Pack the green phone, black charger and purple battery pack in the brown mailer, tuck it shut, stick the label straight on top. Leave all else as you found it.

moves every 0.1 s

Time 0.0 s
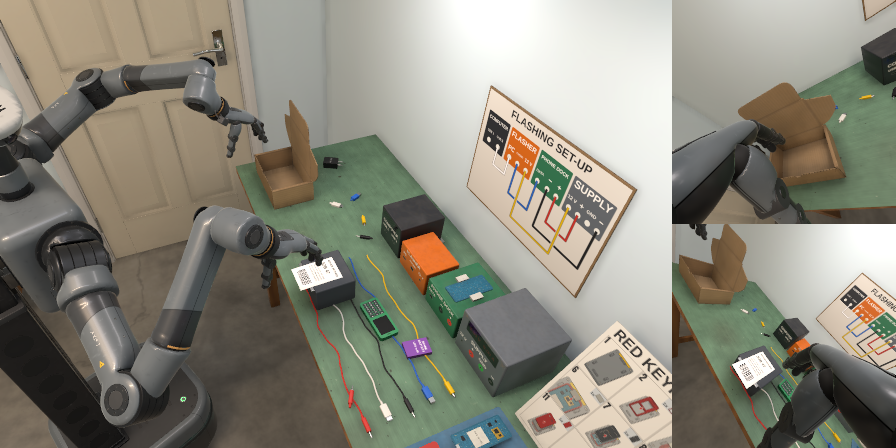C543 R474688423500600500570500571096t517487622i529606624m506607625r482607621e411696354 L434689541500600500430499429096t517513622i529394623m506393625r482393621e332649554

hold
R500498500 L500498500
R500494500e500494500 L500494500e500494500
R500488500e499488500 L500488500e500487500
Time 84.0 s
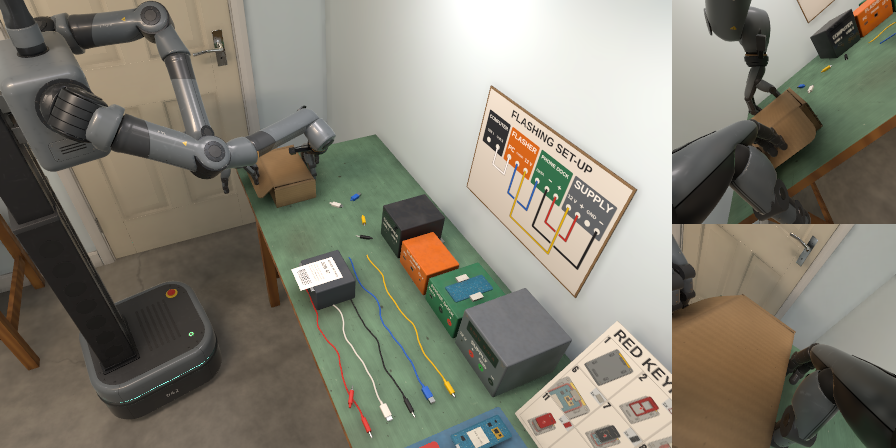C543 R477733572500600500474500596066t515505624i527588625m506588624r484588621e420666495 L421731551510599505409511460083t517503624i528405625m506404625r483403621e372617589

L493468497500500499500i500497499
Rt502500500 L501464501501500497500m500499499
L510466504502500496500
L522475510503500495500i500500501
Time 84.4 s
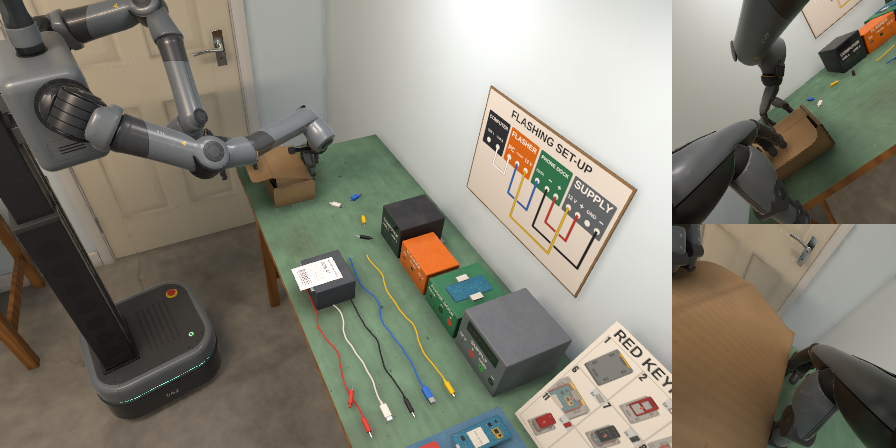C543 R477732572500600500474500596066t517505624i527588625m506588624r484588621e420666495 L423716552515599507410517460084t517503624i528403624m506403624r483403621e370607591

L529486513503500494500i500501500
Rt501501500 L520494509502500495500i500501500
L507498503
Rt499500500
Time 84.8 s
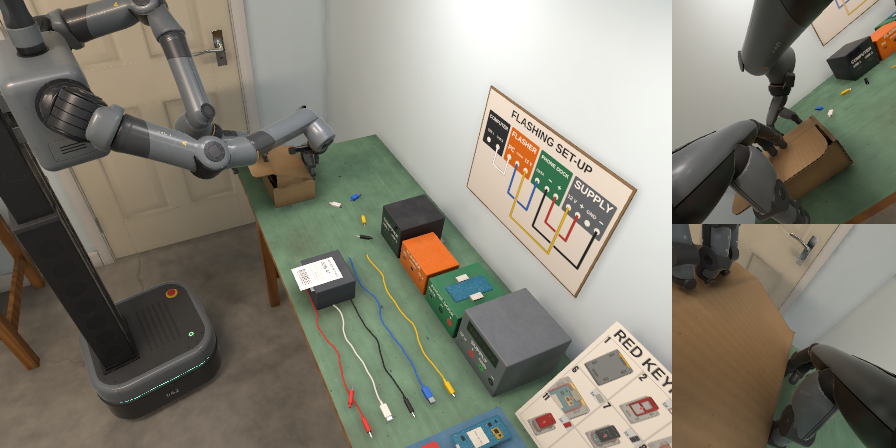C543 R477732572500600500474500596066t518506624i527588625m506588624r484588621e420666495 L431714555521597509411523460084t517503624i528403625m506403624r483403621e370605591

Rt499500500
hold
hold
L506508510502503495500
L513515519504505489500
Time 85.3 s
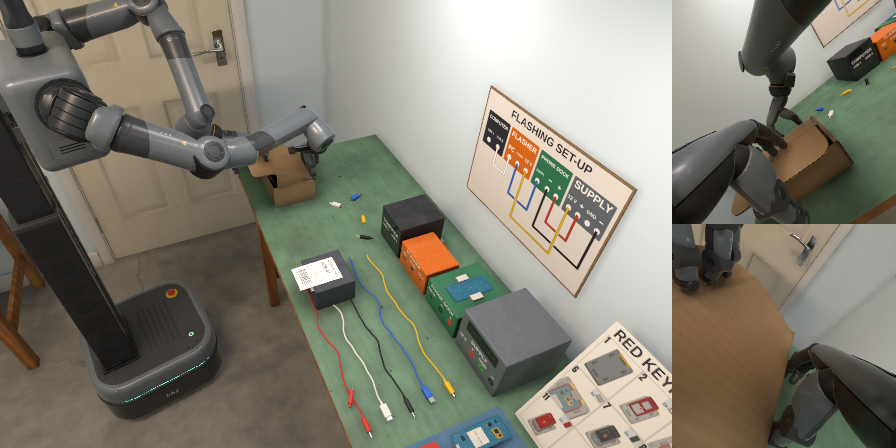C543 R477732572500600500474500596066t517506624i527588625m506588624r484588621e420666495 L432715556524597510411526462084t517503624i528403625m506403624r483403621e370606591

L515512517505503488500
L517505513505501488500m500493501
L517501508504500490500m500491501
L514498505503500492500m500498500
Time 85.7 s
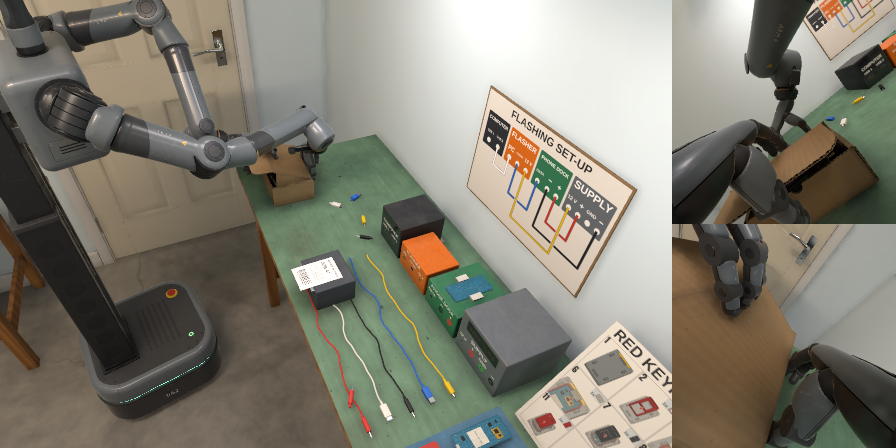C543 R477732572500600500474500597066t517506624i527588625m506588624r484588621e420666495 L439718562540591516416542467084t517503624i528403625m506403624r483403621e371612589

L515497506
L517498508500499500500m500501500
R499500501 L520500509498499503500
Ri500499500 L521501509498500506500
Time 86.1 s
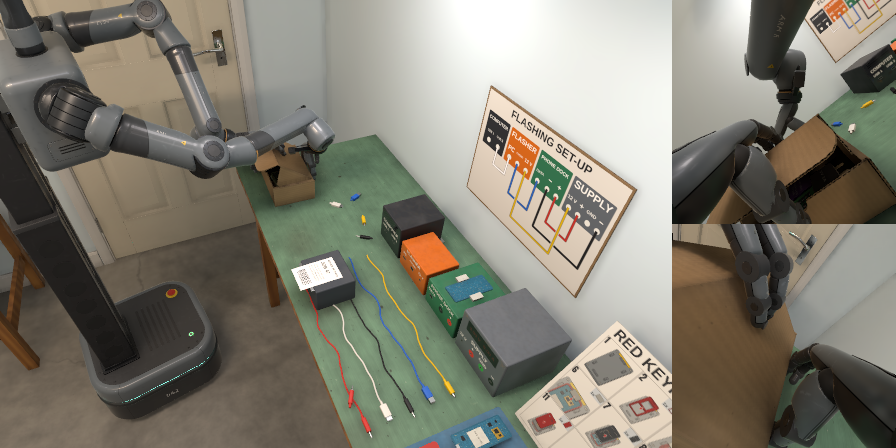C543 R477732572501600500475500597066t516506624i527588625m506588624r484588621e420665495 L445717564541590516416544467089t517507623i528402624m506401624r483402621e372613589

L521504510497500509500t500495501
L519507509496500511500t500492502i499506502
Rt501499500 L513508507496500510500t500489502i499508502m500505501r500503501
L506508504495500510500t499491502i499509502
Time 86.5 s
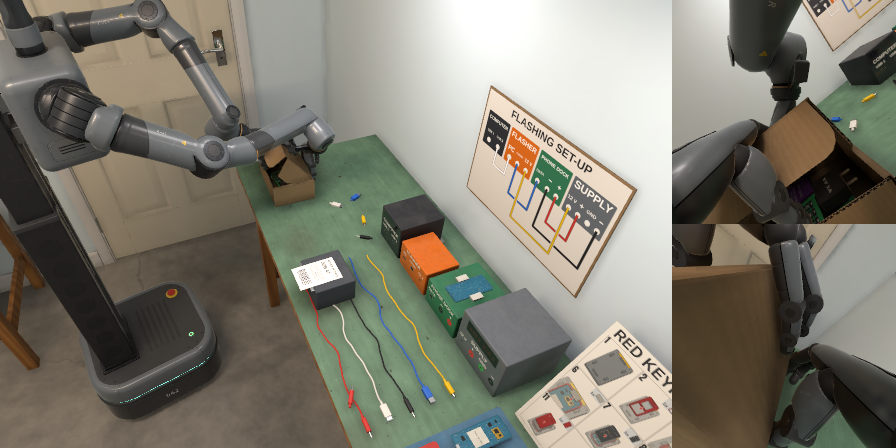C543 R477732572500600500475500597066t516506624i527588625m506588624r484588621e420666495 L453718567531594513412534466090t518506623i528400624m506399624r483400620e371614590

Rt501499500 L501509502495500510500
L498510501495500511500e497506511
L497511501495500513500t499492501i499510501e497509513
Rt501500500 L497512501495500513500t500491501i499511502m500507501e497510512
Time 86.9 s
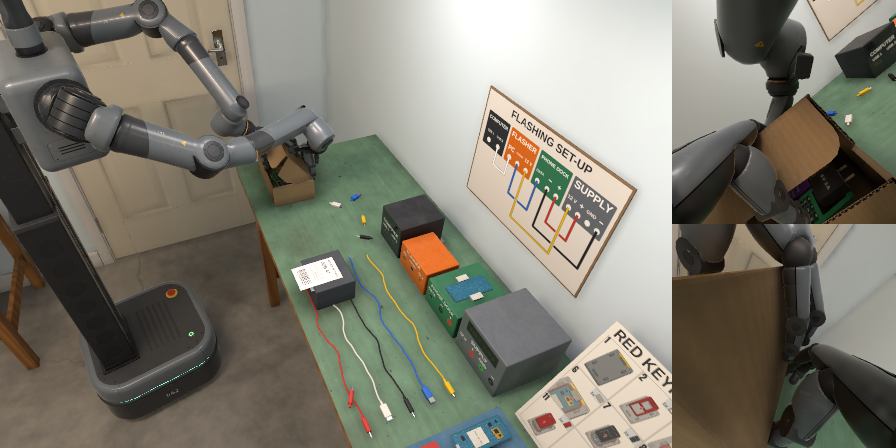C543 R477732572500600500474500597066t517505624i527587625m506588624r484588621e420666495 L453719567521597509409523465089t517504624i529399624m506398624r483399620e371615593

L496513500494500513500
L496514499494500514500t500491501i499513502m500509501
L497512499495500513500
L497511500495500511500t500495501i499509502m500505501
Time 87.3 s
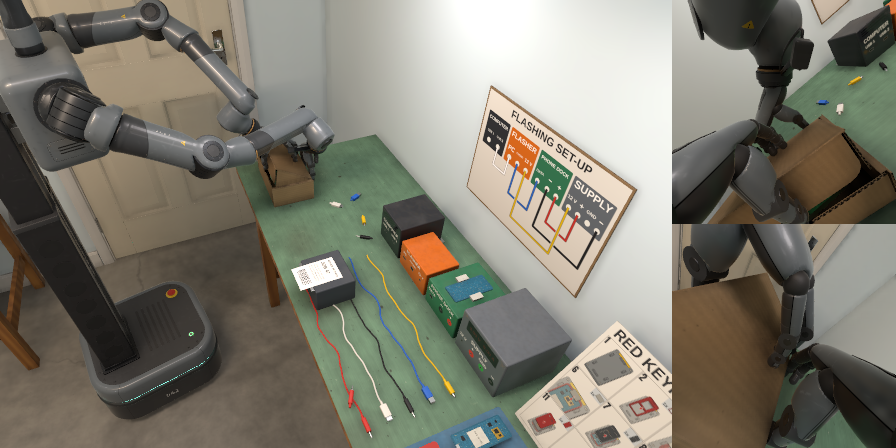C543 R477732572500600500474500597066t517505624i527587625m506588624r484588621e420666495 L452721567507600504407508464079t517500624i528405625m506403624r483403621e370618596

Rt499500500i500501500 L498508500496500509500t500498501i500503501m500502501
L497510499496500508500t500495501m500501501
Lt500492501i500505501m500502501
L498510500t501489501m500503501
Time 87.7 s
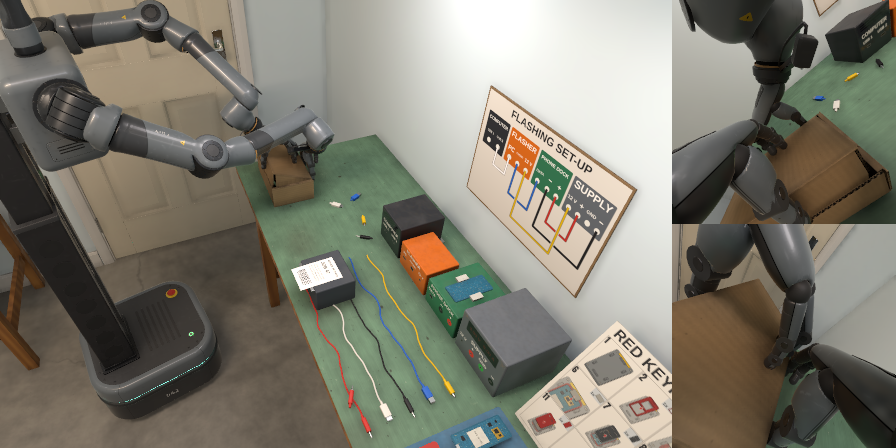C543 R476732572501600500474500597066t516505624i527588625m506588624r484588621e420666495 L452721567503600501407503464085t516504624i528404625m506401623r483403621e370620597

hold
Lt501488502i500507501r500501500
Lt501487502i499508501m500505502
R503499500t500503500i500498500m500497500r500498500 L498508500t501487501m500505501
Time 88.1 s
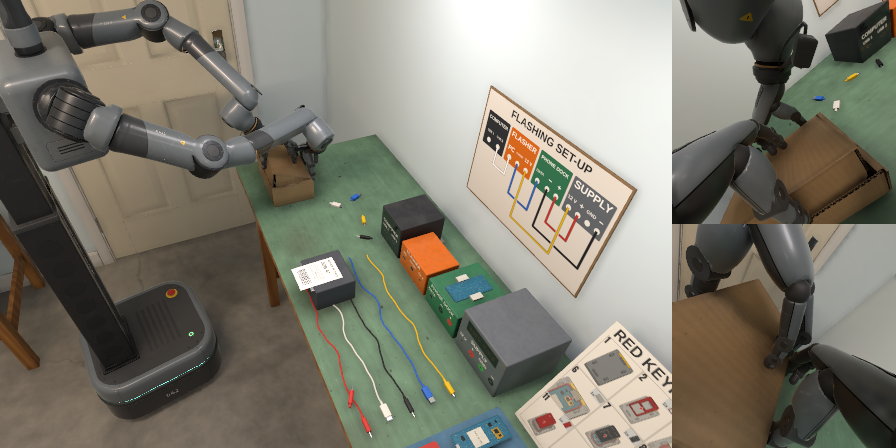C543 R476732572501600500474500597066t516505624i527588625m506588624r484588621e420666495 L452721567503600501407503464083t516502624i528404625m506401623r483404621e370619597

R509486499t500509500i499492500m500492500r501492500 L496499501499501502500t500491501i500505501m500503501r500499500
R515471496t500512500i499488500m500488500r501488500 L493488501501502499500t500500501i500500501m500500501r500496500
R514460487501501500500t500512500i499488500m500488500r501488500 L484484498502501495500t500508499i500496500m500497501r500495500
R507459476502504499500t501504500i500498500m500499500r501494500 L474486492503500491500t500510498i501493499
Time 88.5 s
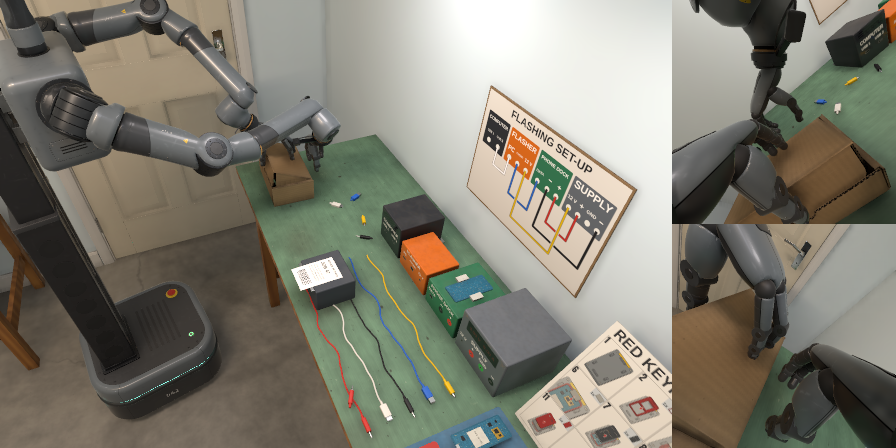C543 R482721570500600500474500597044t516516624i526577625m506577624r485577621e422663492 L449717567507600503407508465083t517501625i528403626m506401625r483401621e369613598

R500474460504509498500t501514498i499493499m500497499r500496500e497512442 L469492487504500489500
R495490449506514498500t500501500i500498500m500498500 L470498486504501489500i500498500
R493501443507517498500t500503500i500496500m500497500 L478509490503500493500t500501500
R492503443507518497500t501510498i499492499m500494500 L486517494501500497500
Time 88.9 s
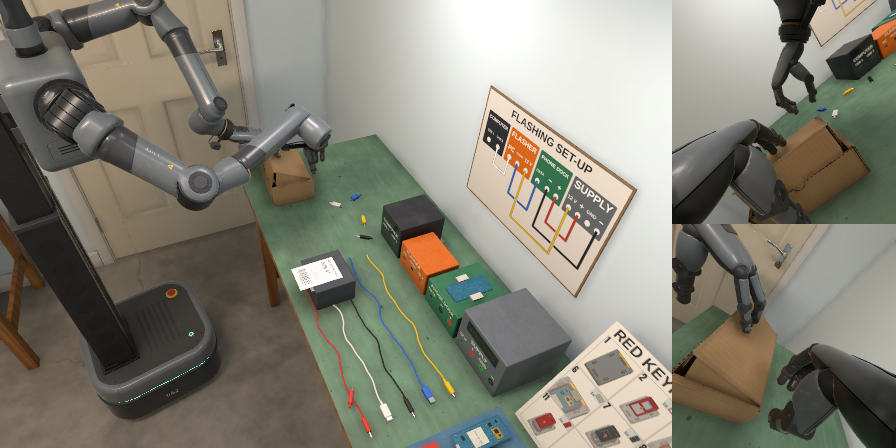C543 R480714550505600508493493599035t517522623i526573625m506574624r485574621e417669464 L437717563522597508409523466093t517508623i529398625m506399625r483399621e368608596

R492503444507517497500t500501500i500499500m500500501 L491520497501500499500
R491502444507517497500t500496500i500502500m500500501 L493519498m500501500
R491503443507517497500t499492501m500502500 L495518498i500502500
R492503442507517497500 L496518499
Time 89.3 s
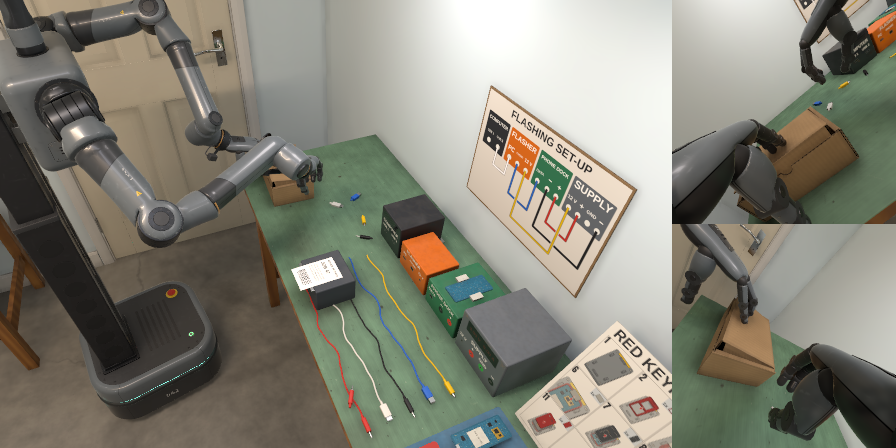C543 R478714529512598515515484598033t517523623i526571624m506573625r485573621e401673439 L435723562523597509409525467094t517508623i529398625m506397625r483399621e370614595

R492503443507518497500 L498515500m500502500
R492503443507518497500 L499511501i500501500
R492503443507517497500 L500506501m500503500
R492503443507517497500e449503481 L500501501t500496500i500504499m500504500r500502500
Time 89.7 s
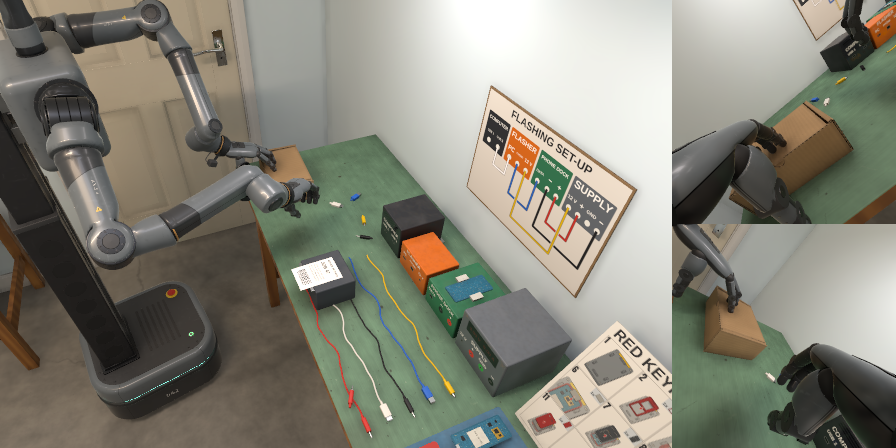C543 R474715501523595522540471587036t517520623i526573625m506573624r485573621e380673424 L434728562524597509409525467094t517508623i529399625m506397624r483399621e371618594

R492504443507518497500 L500487505499500502500t500491500i499509500m500509500r501507500
R492504443507518497500 L501472512498500503500t500487500i499513500m500514501r501511500
R492503444506517496500 L503467528498500506500t500488500i499514501m500513501r501511500
R491502444506517496500 L502471543497500509500t500488500i499513500m500513500r501511500
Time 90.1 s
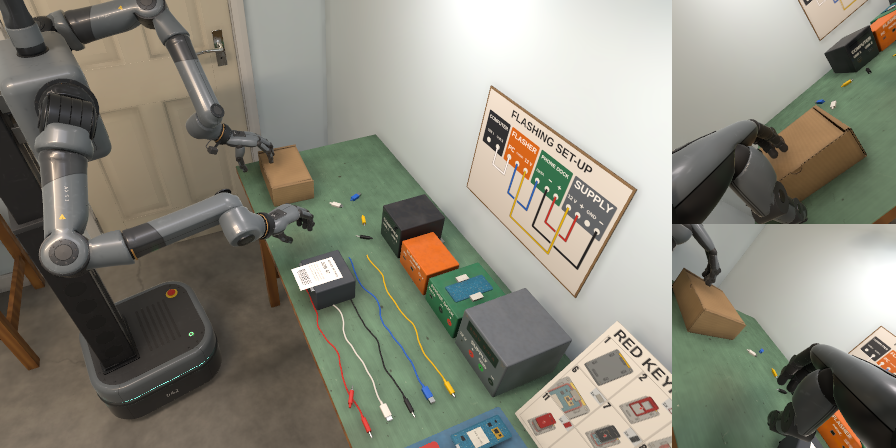C543 R471716477533591524559460570036t517520623i526573625m506573624r485573621e359674419 L434720567519598507408520466068t517496624i527412625m506410625r484410621e367608599

R491502445507518497500 L503474551496500511500t500486500i499512500m500512500r501511500
R492502446507517497500 L503476552496500511500i500505500m500512500r501511500
R493503445507517497500 L504476551496500511500t500497500i500505500m500505500r500505500
R493503446506517497500 L504476549496501511500t500498500m500504500r500505500
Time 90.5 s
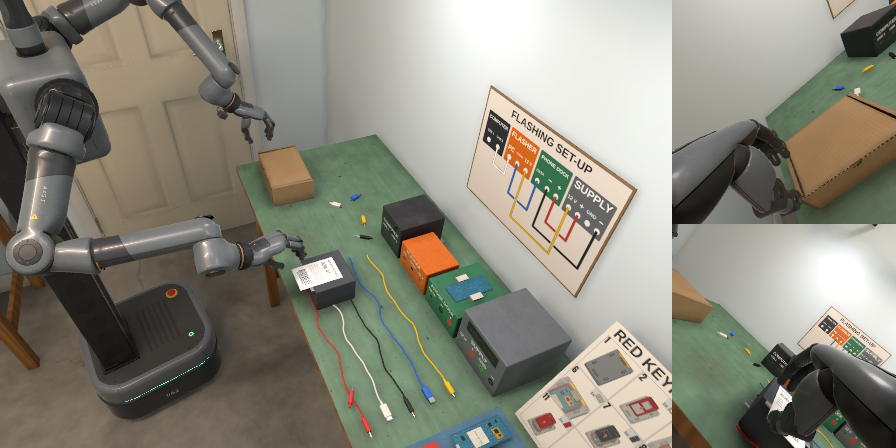C543 R468716453544587524572450548036t517520623i526573625m506573624r485573621e344673420 L435709589503600502406503465044t517483624i526423625m506423625r485422621e358597610

R493502455505514497500 L503479541497501509500i500502500m500501500
R494501467504510498500 L502485532497500506500t501492499i500505499m500503499
R497501482502506499500 L501493519498500504500t500501500i500501500m500501500
R500501494 Lt499500500
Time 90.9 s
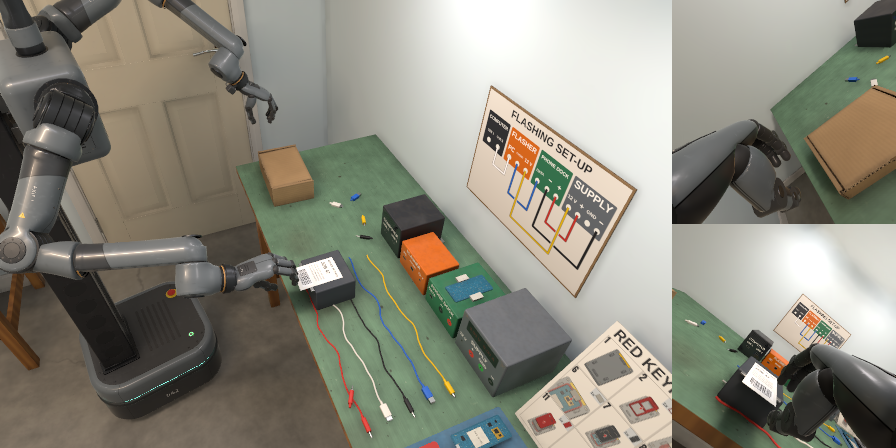C543 R466716438550584521577445533036t517520623i526573625m506573624r485573621e338674422 L435702603494600497406493466037t517480623i526427624m506425624r485424621e350597619

Lt500502500
L500500499i500499500
R501502502
R505510511
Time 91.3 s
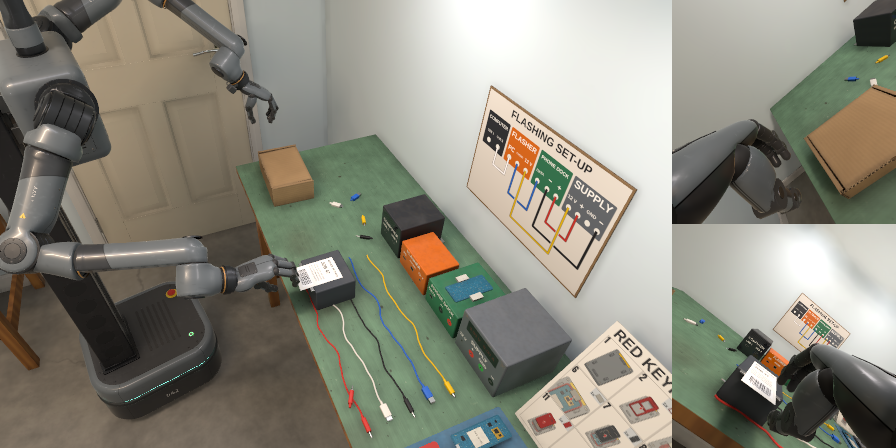C543 R467717438550584521577445532036t517520623i526573625m506573624r485573621e338674422 L436702603493600497406493466040t517481623i526426625m506425625r485424621e350597619

R511518519
R517519520
R519516518
R520509513
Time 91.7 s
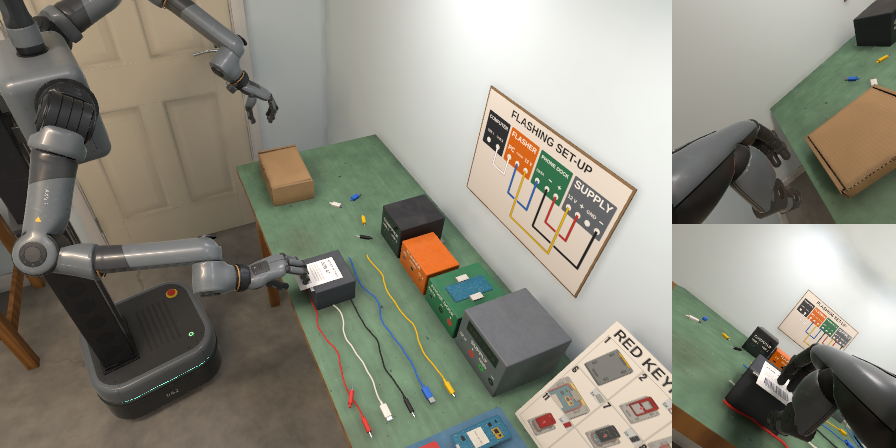C543 R472723445550584521577445532036t517520623i526573625m506573624r485573621e344679425 L435702603493600497406493466040t517481623i526425625m506425625r485424621e350597619

R519503510t500503500i500498500m500497500r500497500
R511500506t500505500i500496500m500495500r501494500
R503499501i500496500
R499498499t500504500i500496500m500495500r501494500
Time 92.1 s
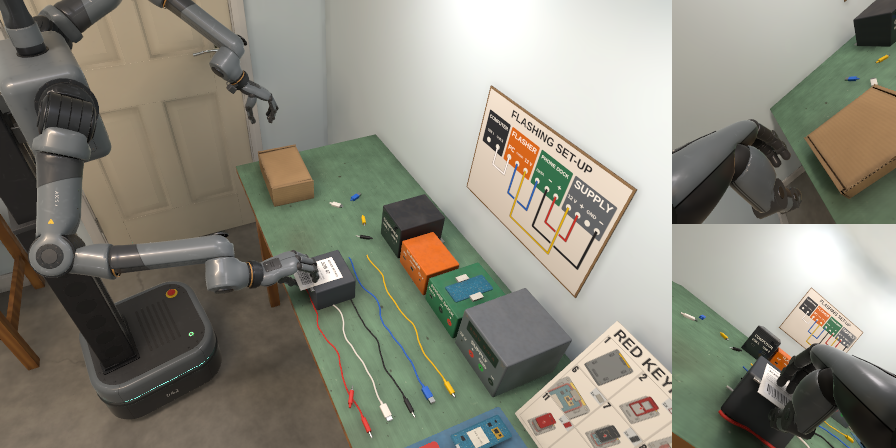C543 R478725449550584521577446533030t517524623i526570625m506570624r485570621e349682427 L435702603493600497406493466040t517481623i526425625m506425625r485424621e350597619

R498498499t500503500i500496500m500495500r501494500
R498498499t500503500i500496500m500495500r501494500
Rt500503500i500496500m500495500r501494500
R499498500t500503500i500496500m500495500r501494500
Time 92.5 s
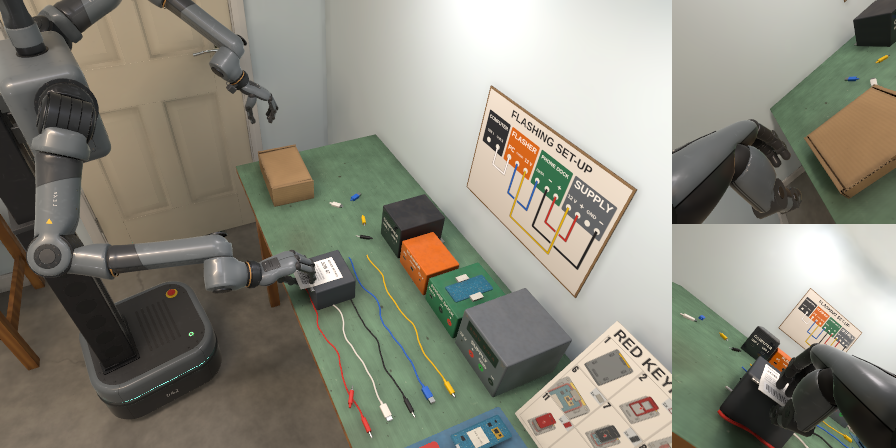C543 R478724448550584521577445532020t517528623i525565625m506564625r486562621e349681427 L435702603493600497406493466040t517481623i526425625m506425625r485424621e350597619

R499498500t500503500i500496500m500495500r501494500
R499498500t500504500i500495500m500495500r501494499
R499498499t500504500i500495500m500495500r501494499
R499498499t500504500i500495500m500495500
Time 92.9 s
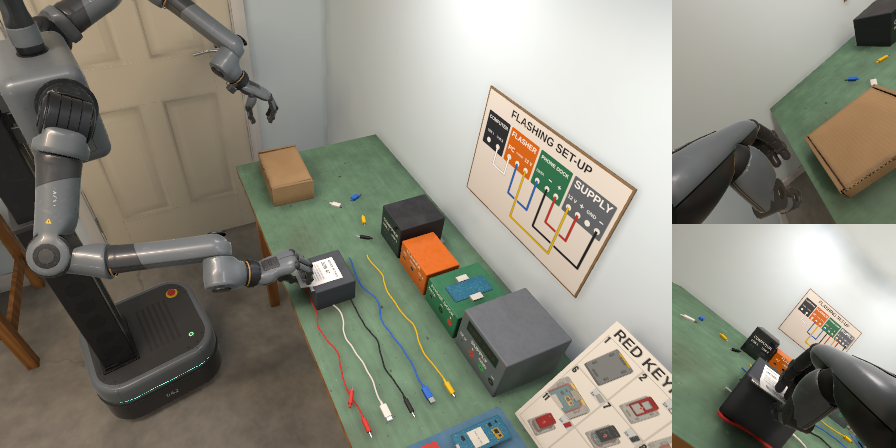C543 R477723448550584521577445532010t517532623i525559625m506558625r487554621e348681427 L435702603493600497406493466040t517481623i526425625m506425625r485424621e350597619

R499499500t500504500i500495500m500499500
R498499500t500504500i500495500m500500499
R498499500t500505500i500495500
R499499500t500506500i500500499
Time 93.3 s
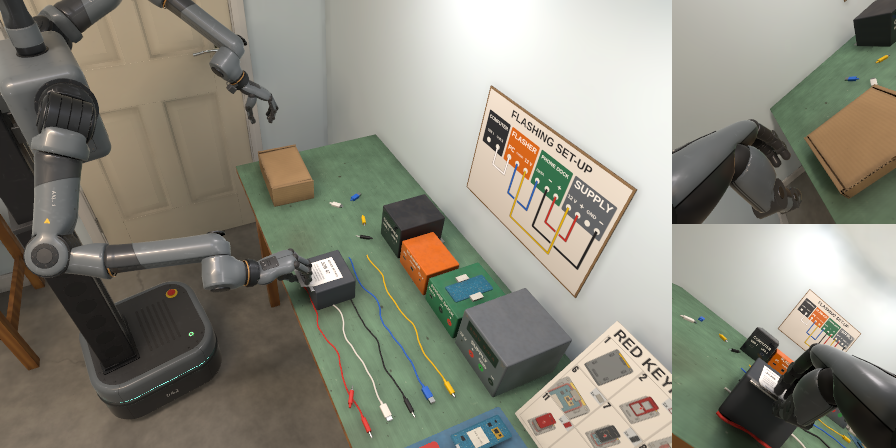C543 R477723448551584521577445532006t516534624i524556626m506557624r487553621e348681426 L435702603493600497406493466040t517481623i526425625m506425625r485424621e350597619

Rt501504499i500496499m500499500
Rt501507498i499494498m500498500
Ri499493498
R500499500t501507498i499492498m500497500r500498499
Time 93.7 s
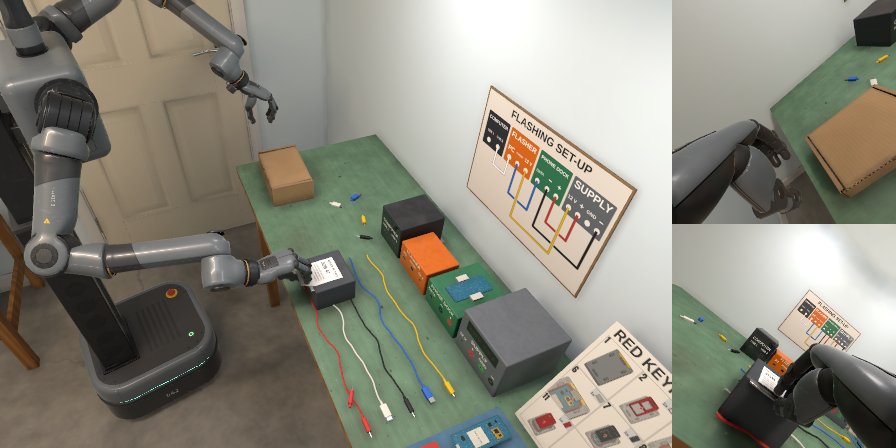C543 R477722448551584521577445532002t516537624i524555625m506556624r487553621e348681426 L435702603493600497406493466040t517481623i526425625m506425625r485424621e350597619

R501490500t501507498m500498499
R503478501t501508498i499492497m500498499
R503468501499498501500t501508498i499491497m500497499
R503463502499495501500t501509497m500497499
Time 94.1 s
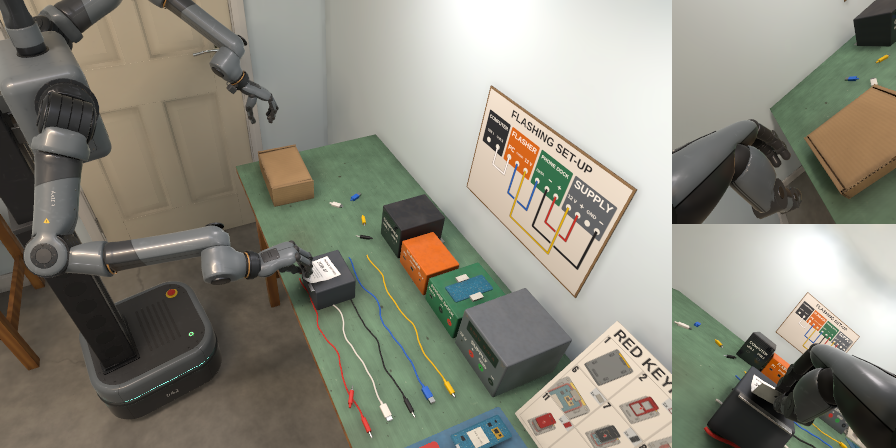C543 R478714448550584521577446534000t516540623i524552625m506555624r487551620e348680425 L435702603493600497406493466040t517481623i526425625m506425625r485424621e350597619

R502459507498491502500t502509497m500496499e510484483
R501459515497488502500t502511496i499492497m500495498
R498471529498485502500t502512496
R494487542500482501500t502513495i499491496
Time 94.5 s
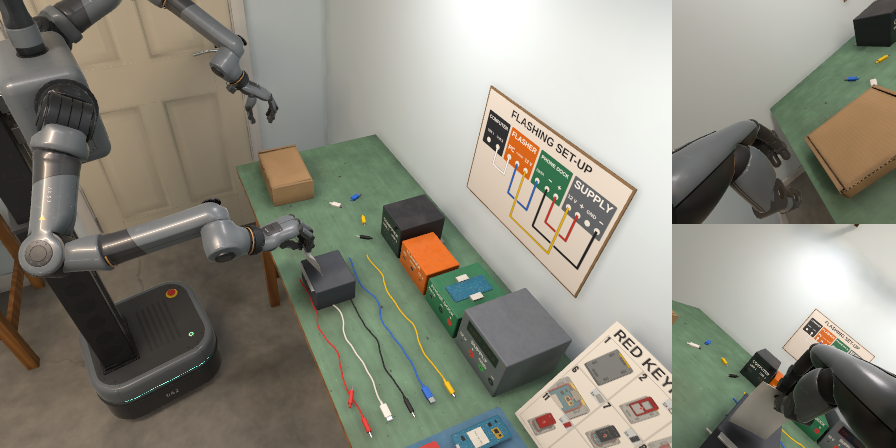C543 R478699453545586525573449546000t516540623i524551625m506554624r487551620e353673419 L435702603493600497406493466040t517481623i526425625m506425625r485424621e350597619

R492495550500481501500
R491497552500482501500t502515495i499490496m500495498
R491499552500482501500t502516494i499489496m500494497
R491499552500482501500
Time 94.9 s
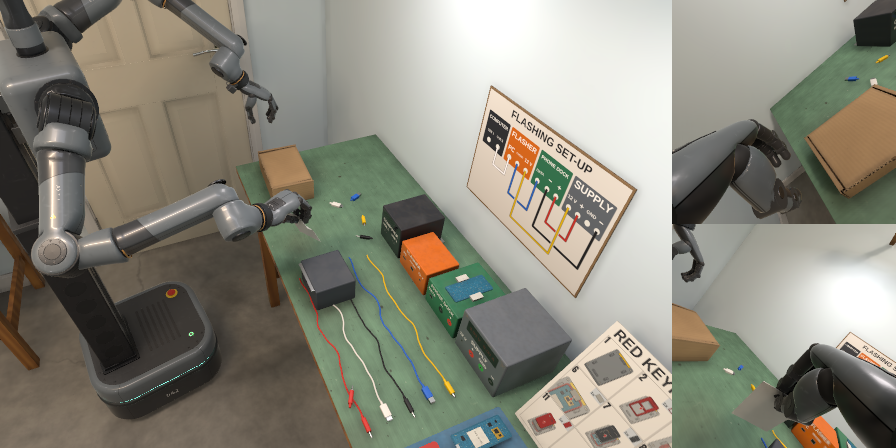C543 R474698478533587537556451566000t516540623i524551625m506554624r487551620e361672418 L435702603493600497406493466040t517481623i526425625m506425625r485424621e350597619

R491498551500482501500t503517493i499488495r500499500
R491498552500482501500
R492499552500482501500
R492499552500481501500
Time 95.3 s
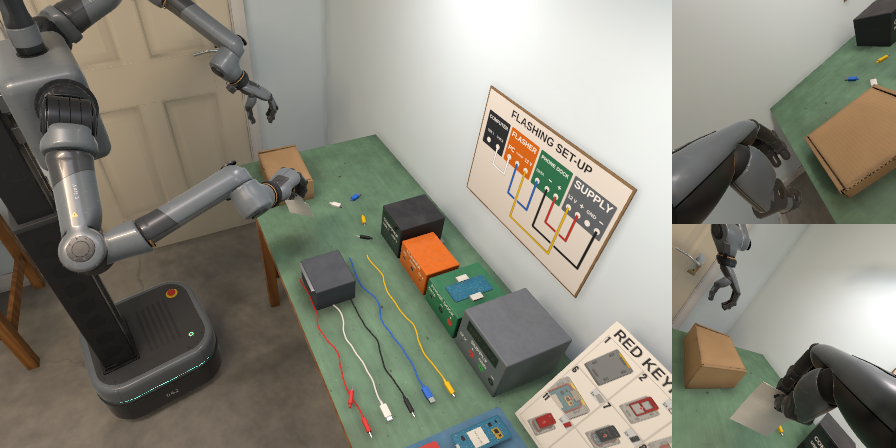C543 R469697501521587544537452579000t516540623i524551625m506554624r487550620e373673421 L435702603493600498406493466040t517481623i526425625m506425625r485424621e350597619

R491499552500481501500
R491498552500482501500
R491498552500483501500
R491498553501482501500
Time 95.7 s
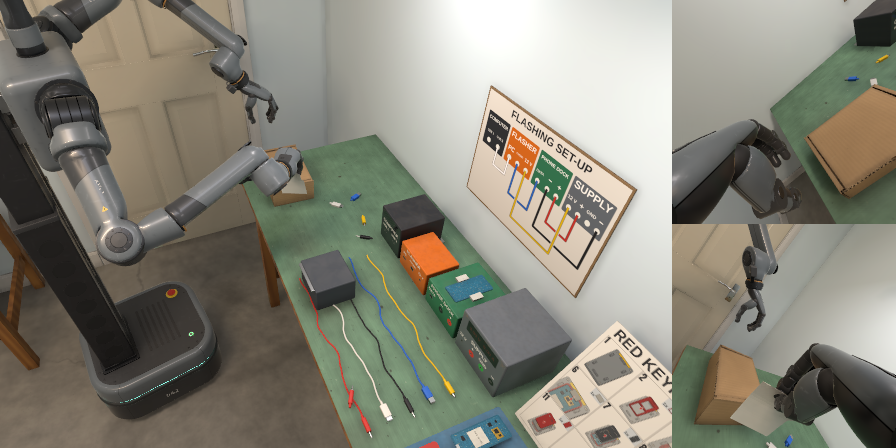C543 R465697524507588547515452587000t516540623i524551625m506554624r487550620e388675430 L435702603493600498406493466040t517481623i526425625m506425625r485424621e350597619

R491498553501482501500
R491499553500482500500
R491500552501483500500
R491501552502485500500
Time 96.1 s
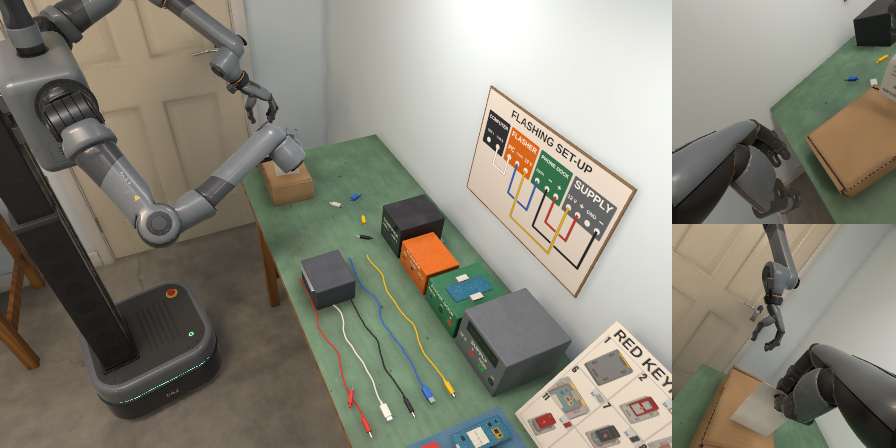C543 R461697544495588548494452587000t516540623i524551625m506554624r487550620e403676446 L435702603493600498406493466040t517481623i526425625m506425625r485424621e350597619

R491502551504486500500
R491503549505487499500
R492504542504490499500
R494503531503493500500
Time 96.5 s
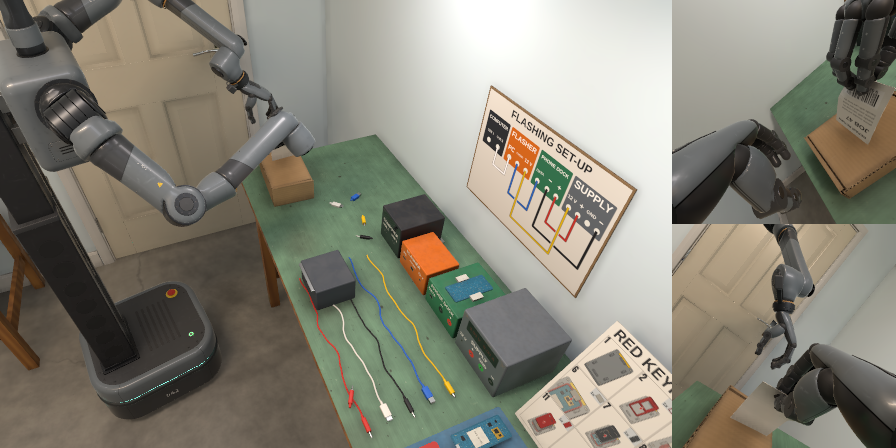C543 R457698566485585551476447581000t516540623i524551625m506554624r487550620e411677464 L435702603493600498406493466040t517481623i526425625m506425625r485424621e350597619

R497501516502496500500
R499499504
hold
R500500499
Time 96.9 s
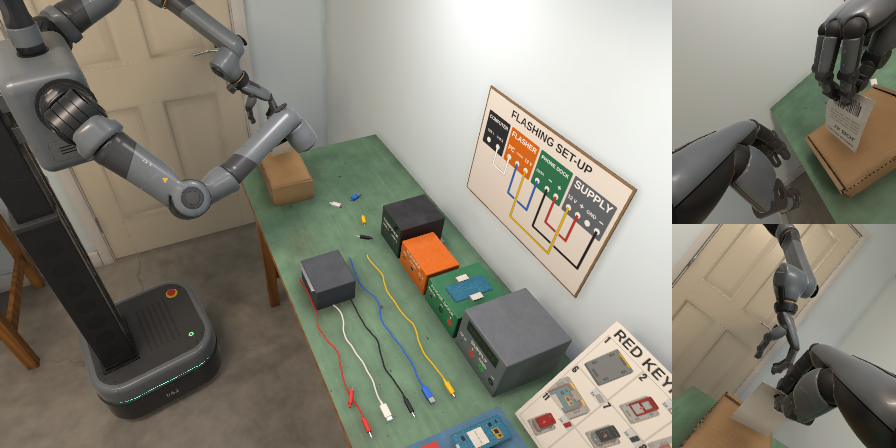C543 R455699572482584552472445579000t516540623i524551625m506554624r487550620e412677468 L435702603493600497406493466040t517481623i526425625m506425625r485424621e350597619

R500501500m500493497r500499500
R498503500499504502500
R496506499498507504500
R497509498e495502492
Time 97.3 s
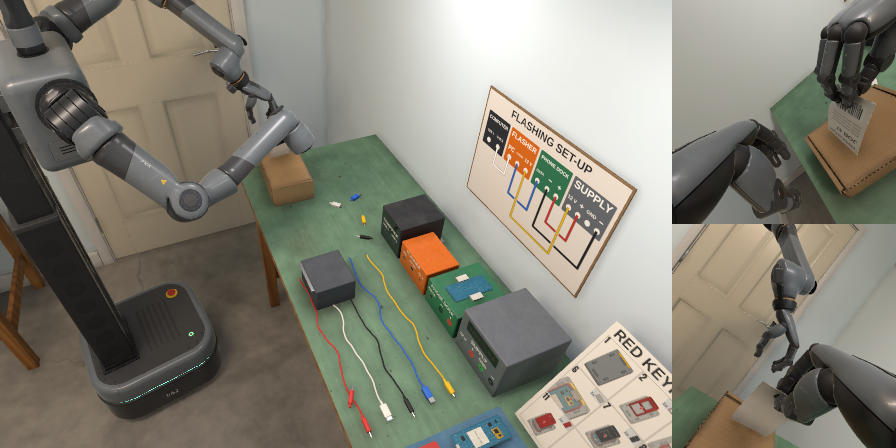C543 R455700572482584551476446581000t516540623i524551625m506553624r487550620e410679466 L435702603493600497406493466040t517481623i526425625m506425625r485424621e350597619

R500511497
R503515492
R504517488 L501502498
R505519486m500493496r500499500 L506509487500501501500
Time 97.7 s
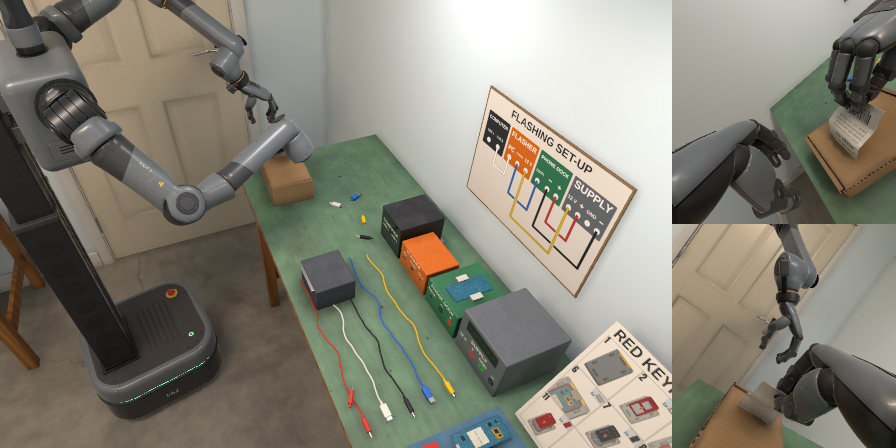C543 R455706569482584551479446581000t516540623i524551625m506553624r487549620e409679464 L436703603493600497406493466040t517481623i526425625m506425625r485424621e351597619

R505519486 L511517475499503502500
R505521486 L515524465498505503500
R505522487r500499500 L517527461498505503500
R504521490 L517529460498504502500
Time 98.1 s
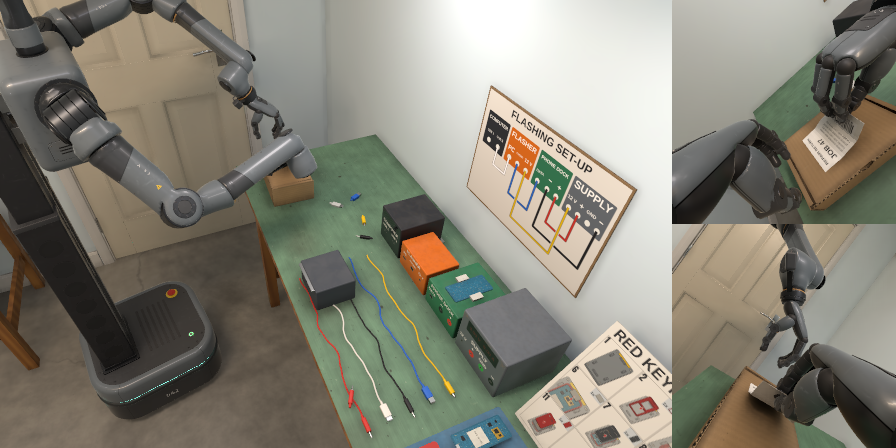C543 R457714563482584551479446581000t516540623i524551625m506553624r487549620e407681464 L440710591489599496405489471040t517481623i526425625m506425625r485424621e359607613

R502517492 L515527463499504502500
R501510495 L510524472
Rt502513496i499491497m500495498r500499500 L506520483
Rt501504499i500497499m500498499 L503513492
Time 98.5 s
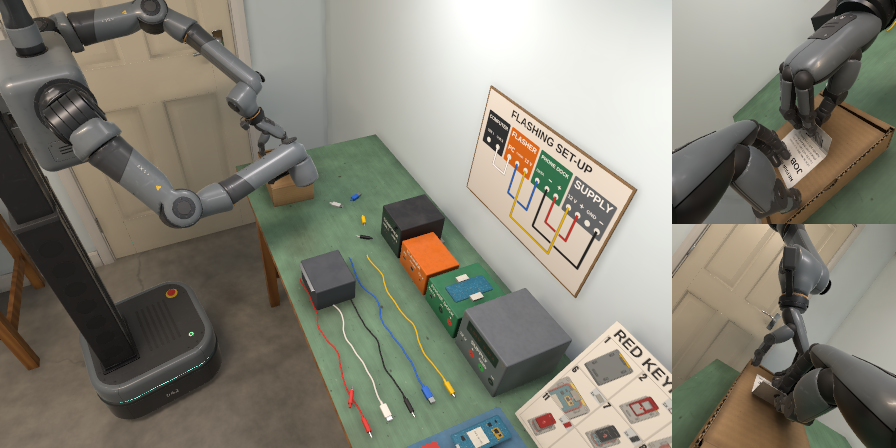C543 R458719561482584552479445581000t516540623i524551625m506553624r487548620e407681464 L446722577486599495404486476040t517481623i526425625m506425625r485424621e366618605

R500502499t500499500i500500499m500500499r500501500
R501501500t500498500i500504501m500501500
Rt500498499i500504500m500502500r500503500
Rt500498500i500504500m500503501r500503500 Li500497501
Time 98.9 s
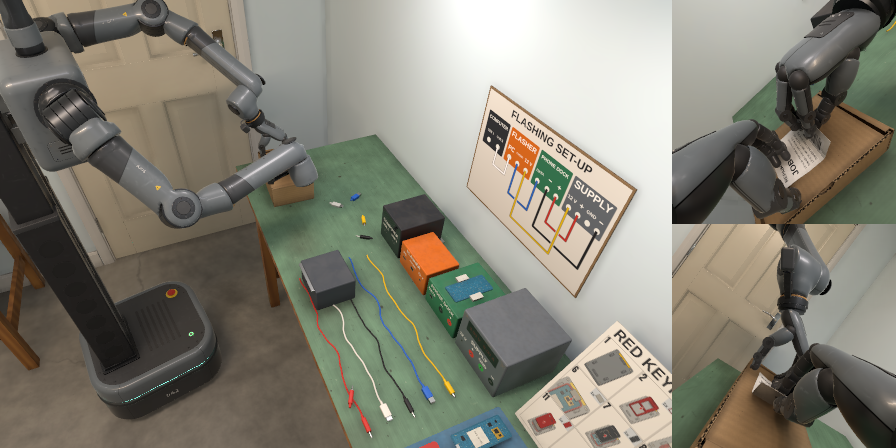C543 R458719561482584551479446581000t516538623i524552625m506554624r487549620e407681464 L447723576487599495404487475039t517481623i526427624m506426624r485424621e367618604

Rt500494500i501508499m500506500r499508500 Lm500499501
Rt500490500i502516498m500508500r499509500 Lm500498501
Rt501490500i501513499m500507500r499508500 Li500496501
Rt501492500i501507500r499508501
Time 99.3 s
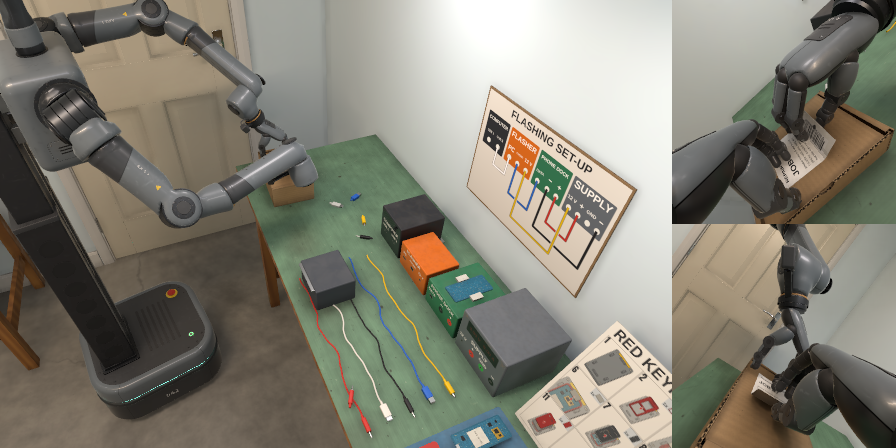C543 R458720561482584551479446581018t516529623i525563624m506562624r486559620e407681464 L447723576488599495404487475039t517481623i526427625m506426625r485424621e367618604

R502498496t501495500i500500501 Li500495500
R504496490 L499503501m500498500
R507495482t501499500r500501500 L499503502500500501500m500498500
R509495476t501500500
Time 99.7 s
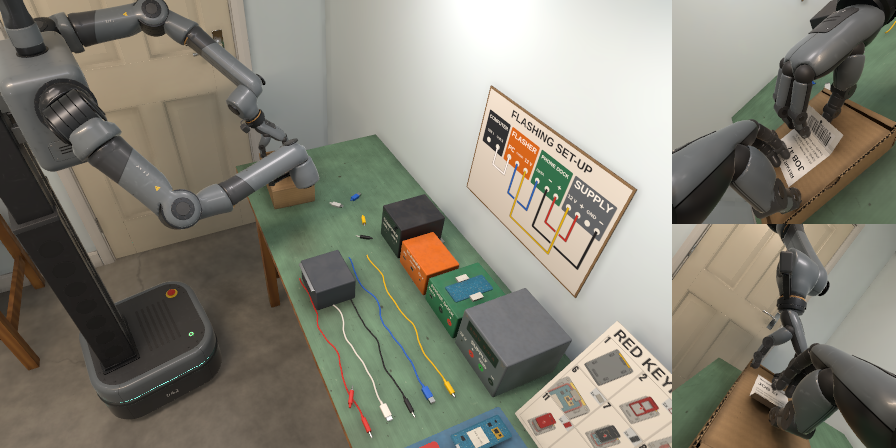C543 R459719557482584551479446581023t517524623i525564625m506563624r486564621e406681462 L447723575488599495404487476041t517481623i526424624m506425624r485424621e367618604

R507497479t500502500 Li500497501
R505501486t500503500 Li500498501
R503505492t500503500 Lm500501500
R503508495t500503500
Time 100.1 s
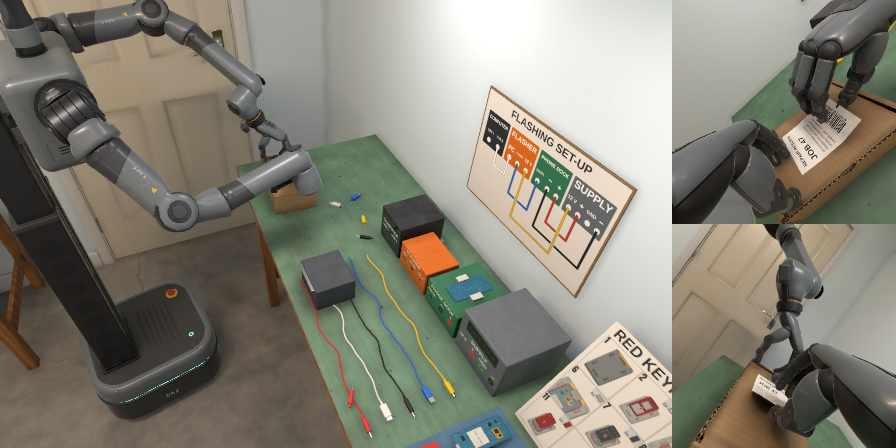C543 R462719550482584551479446581021t517526624i525564625m506563624r486564621e406680460 L447723575488599495404487476042t517481623i526423625m506424625r485424621e366618604

R502509497 Li500500501
R501509499t499502500
R500508500 L500503500
L501503497i500501500
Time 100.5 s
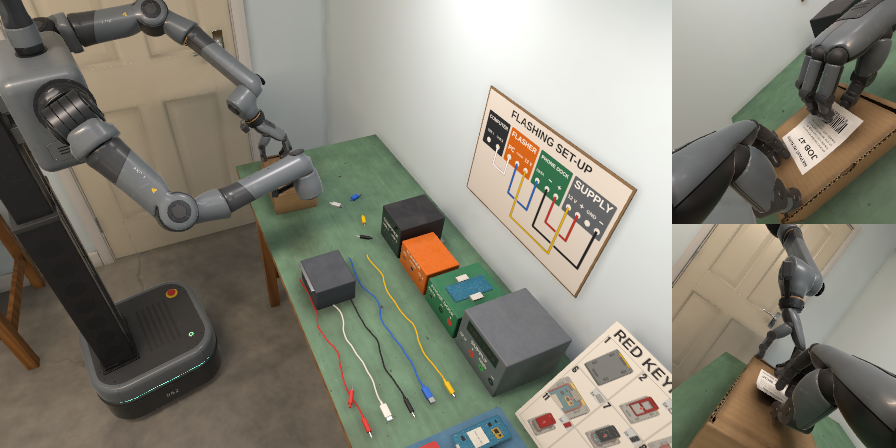C543 R462722549483584551479446581015t518532623i525564625m506563624r486564621e406681460 L447723575488599495404487476041t517481623i526423626m506425624r485424621e367618604

R500505503t498496501 L503503492i500501499
R500505502t498494502 L504503486e506502488
L505503479
Rt498493502 L507502472
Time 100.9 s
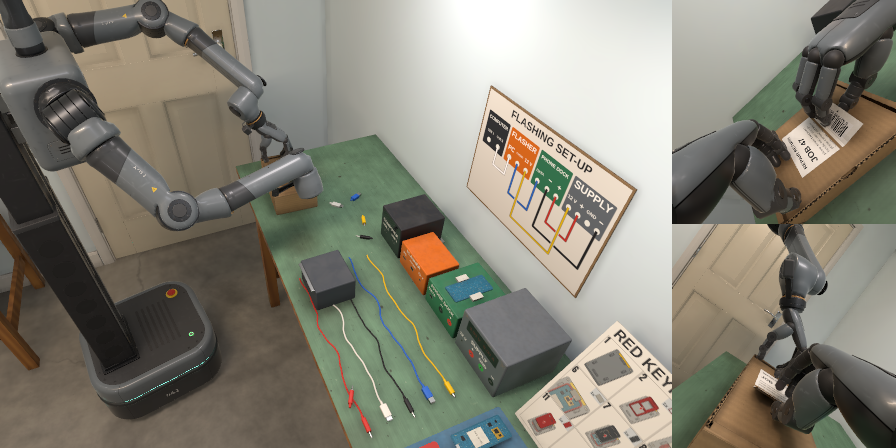C543 R462721549483584551479447582016t518531623i525564625m506563624r486564621e406681460 L448723574487599497404487473039t517481623i526427624m506425624r485424621e368618601

R499507502501500501500t498494501 L508502468
Rt498496501 L509502466
R497510507 L508502466i500495501
Rt499501501 L508502467i501493501
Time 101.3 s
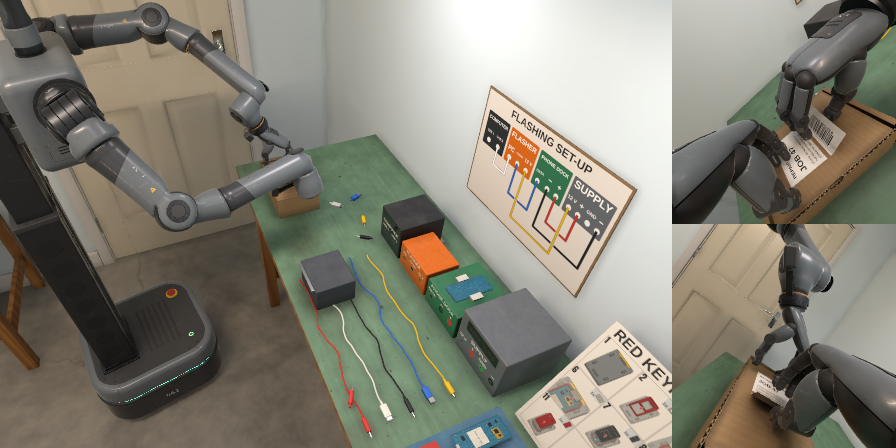C543 R462721549483584551479446582019t516528623i525564625m506563624r486564621e406681460 L451723562487599495404486474039t517481623i526426624m506425624r485425621e371621594

Rt500498501 L505502491i500497500
R498507504t499495501
R498506506 L499503502
Rt500493502m500501501 Li500497501
